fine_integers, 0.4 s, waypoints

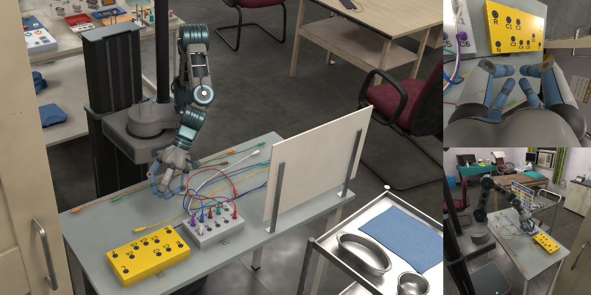R 448 -191 149, 16 -60 -79, -76 -59 29, 19, tips 0 -20 155, 20 0 155, 0 18 155, -19 0 155. Base. Camera 1520 -892 1289, -60 53 -60, 63 77 5
44785,-19127,14938,23546,-10191,5533,1887,0,-1965,15521,2015,0,15495,0,1822,15471,-1858,0,15452,0,0,0

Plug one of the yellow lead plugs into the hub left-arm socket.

41324,-22542,7663,20632,-10051,3458,2891,0,-2391,15761,2460,0,15753,0,2389,15753,-2423,0,15735,2,0,-2
